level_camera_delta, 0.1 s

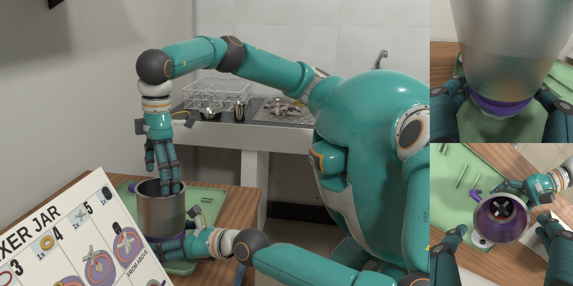R -118 350 814, 0 100 0, 44 0 -90, 120, tips 0 -69 145, 12 68 147, -12 68 146. L -110 495 809, -78 26 58, 58 -7 81, 96, tips 0 58 146, 12 -56 147, -12 -54 147. Base. Camera 533, 0 32 95, 100 0 0

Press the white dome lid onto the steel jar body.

R497496501499494501499t500502500i500498500m500497500 L500503500500499499485t500473500i500523500m500520500
